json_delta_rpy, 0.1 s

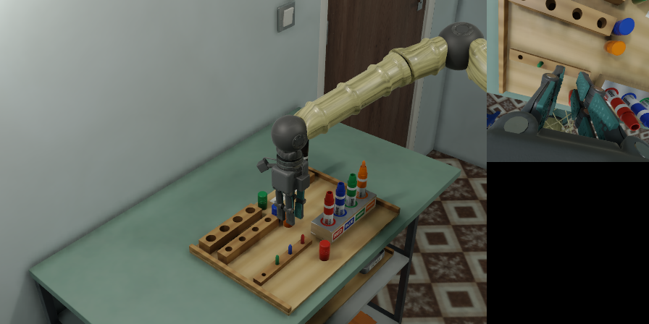R 741 -4 142, -1 -1 -100, -5 -100 1, 22. Camera 42 979 1105, 54 -63 -56, -77 -64 -3

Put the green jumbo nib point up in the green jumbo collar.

{"arm": {"position": {"x": 2.0, "y": 16.4, "z": -12.5}}}
